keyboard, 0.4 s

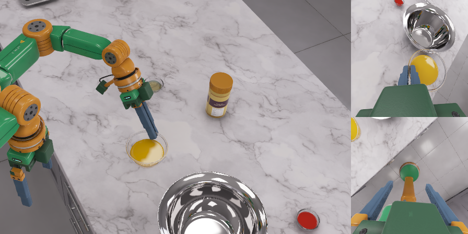R -206 879 555, 0 100 0, -27 0 -96, 80. L 20 1038 812, 43 82 -38, -28 -28 -92, 5. Camera 1227, 6 77 64, 100 -7 0

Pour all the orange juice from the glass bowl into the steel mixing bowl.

L> d72 r1 s54 i3 q10 l2 x5
